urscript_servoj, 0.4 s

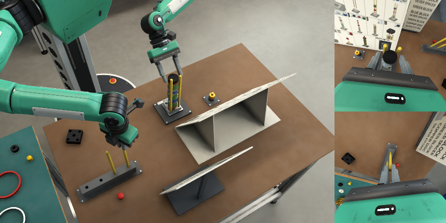R joints 108 44 -111 86 -76 83 -61, 659 -303 217, -1 0 -100, 99 17 -1, 9. L joints 91 32 -94 121 44 -73 -102, 592 29 216, 67 -24 -70, -33 -94 0, 56. Torso joints 604. Camera 1061 -548 1080, -36 42 -83, 76 65 0
servoj([1.8901, 0.7724, -1.9454, 1.5037, -1.3307, 1.4483, -1.0666]) # right
rq_move(235) # right
servoj([1.5887, 0.5648, -1.6474, 2.1111, 0.7747, -1.2684, -1.7819]) # left
rq_move(126) # left
set_torso([0.604])

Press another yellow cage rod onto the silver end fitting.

servoj([1.9293, 0.7687, -1.9218, 1.4925, -1.3067, 1.5046, -1.0707]) # right
rq_move(255) # right
servoj([1.6030, 0.6094, -1.6384, 2.1950, 0.7876, -1.2932, -1.7707]) # left
